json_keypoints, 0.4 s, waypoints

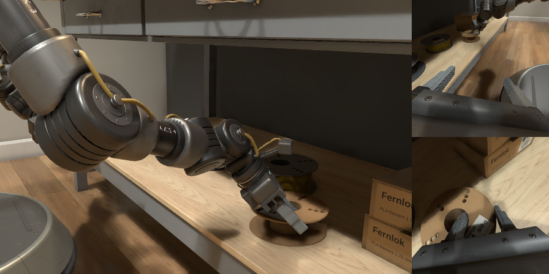R 616 -400 47, 58 -35 -74, -51 -86 0, 60. L 338 91 137, 40 -83 -38, -91 -33 -25, 110. Camera 60 -935 404, 53 81 -25, 84 -54 0
{"right": {"points": [546.6, -357.9, 135.5, 636.6, -365.8, 47.1, 595.7, -434.1, 47.4]}, "left": {"points": [289.7, 191.2, 183.3, 278.9, 70.1, 121.2, 397.3, 112.8, 153.5]}}

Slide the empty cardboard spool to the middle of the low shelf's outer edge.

{"right": {"points": [483.6, -352.3, 134.5, 572.8, -361.5, 46.1, 533.4, -427.3, 46.4]}, "left": {"points": [289.5, 191.2, 183.3, 278.7, 70.1, 121.2, 397.2, 112.8, 153.5]}}
